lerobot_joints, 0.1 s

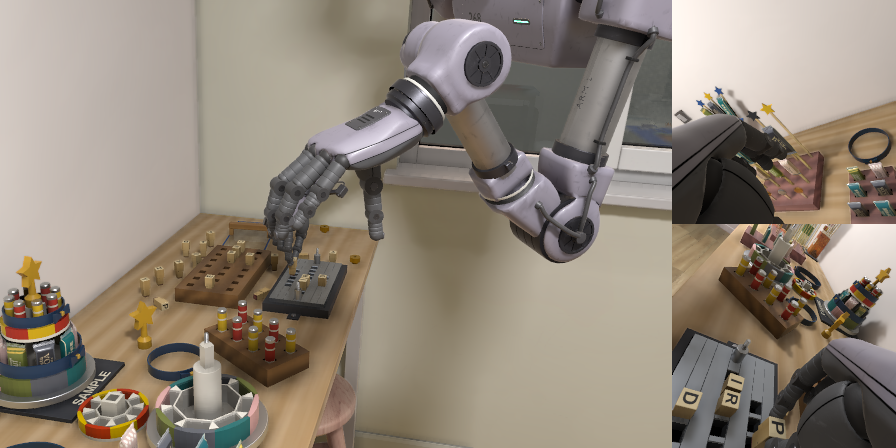R joints -30 40 97 74 -38 -58, 272 -404 73, 3 3 -100, 77 63 4, 4, tips 14 33 124, 22 59 125, 5 45 63, -12 42 56, -28 40 52. L joints 3 -5 138 -3 -94 -3, 439 260 394, 17 0 -99, -99 0 -17, 96, tips 15 12 123, 26 -105 124, 5 -106 125, -16 -106 122, -40 -102 103. Torso joints 749. Base. Camera 663 859 620, -34 -88 -33, -94 35 5
{"right_j1.pos": -29.8, "right_j2.pos": 39.5, "right_j3.pos": 97.1, "right_j4.pos": 73.8, "right_j5.pos": -37.7, "right_j6.pos": -58.0, "right_grip.pos": 4, "right_thumb_x.pos": 14.1, "right_thumb_y.pos": 33.3, "right_thumb_z.pos": 123.6, "right_index_x.pos": 21.5, "right_index_y.pos": 59.1, "right_index_z.pos": 124.8, "right_middle_x.pos": 5.0, "right_middle_y.pos": 44.6, "right_middle_z.pos": 62.9, "right_ring_x.pos": -11.7, "right_ring_y.pos": 42.3, "right_ring_z.pos": 56.1, "right_little_x.pos": -27.6, "right_little_y.pos": 39.5, "right_little_z.pos": 51.7, "left_j1.pos": 3.0, "left_j2.pos": -4.5, "left_j3.pos": 138.0, "left_j4.pos": -3.3, "left_j5.pos": -94.1, "left_j6.pos": -3.3, "left_grip.pos": 100, "left_thumb_x.pos": 15.0, "left_thumb_y.pos": 12.0, "left_thumb_z.pos": 123.1, "left_index_x.pos": 25.9, "left_index_y.pos": -105.4, "left_index_z.pos": 124.4, "left_middle_x.pos": 5.0, "left_middle_y.pos": -106.2, "left_middle_z.pos": 125.3, "left_ring_x.pos": -16.1, "left_ring_y.pos": -106.3, "left_ring_z.pos": 121.7, "left_little_x.pos": -39.7, "left_little_y.pos": -102.0, "left_little_z.pos": 103.2, "t1.pos": 749.4, "forward.pos": 0.0, "left.pos": 0.0, "turn_left.pos": 0.0}

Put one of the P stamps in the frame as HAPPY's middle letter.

{"right_j1.pos": -29.6, "right_j2.pos": 39.4, "right_j3.pos": 96.5, "right_j4.pos": 74.5, "right_j5.pos": -37.6, "right_j6.pos": -58.5, "right_grip.pos": 0, "right_thumb_x.pos": 16.9, "right_thumb_y.pos": 45.7, "right_thumb_z.pos": 119.8, "right_index_x.pos": 20.6, "right_index_y.pos": 47.4, "right_index_z.pos": 120.6, "right_middle_x.pos": 5.0, "right_middle_y.pos": 44.6, "right_middle_z.pos": 62.8, "right_ring_x.pos": -11.6, "right_ring_y.pos": 42.3, "right_ring_z.pos": 56.0, "right_little_x.pos": -27.2, "right_little_y.pos": 38.8, "right_little_z.pos": 52.3, "left_j1.pos": 3.0, "left_j2.pos": -4.5, "left_j3.pos": 138.0, "left_j4.pos": -3.3, "left_j5.pos": -94.1, "left_j6.pos": -3.3, "left_grip.pos": 100, "left_thumb_x.pos": 15.0, "left_thumb_y.pos": 12.0, "left_thumb_z.pos": 123.1, "left_index_x.pos": 25.9, "left_index_y.pos": -105.4, "left_index_z.pos": 124.4, "left_middle_x.pos": 5.0, "left_middle_y.pos": -106.2, "left_middle_z.pos": 125.3, "left_ring_x.pos": -16.1, "left_ring_y.pos": -106.3, "left_ring_z.pos": 121.7, "left_little_x.pos": -39.7, "left_little_y.pos": -102.0, "left_little_z.pos": 103.2, "t1.pos": 749.4, "forward.pos": -0.1, "left.pos": -0.1, "turn_left.pos": 0.0}
